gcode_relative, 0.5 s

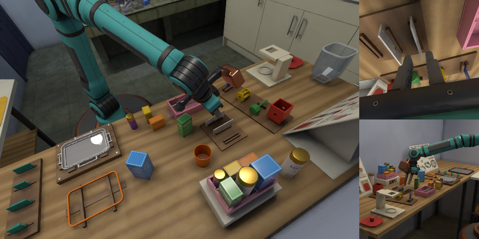R 644 398 875, -2 44 -90, -100 -4 0, 23. Camera 1004 114 1361, -61 24 -76, 46 88 -10

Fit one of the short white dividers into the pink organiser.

G91 G1 X-1.0 Y9.0 Z-26.0
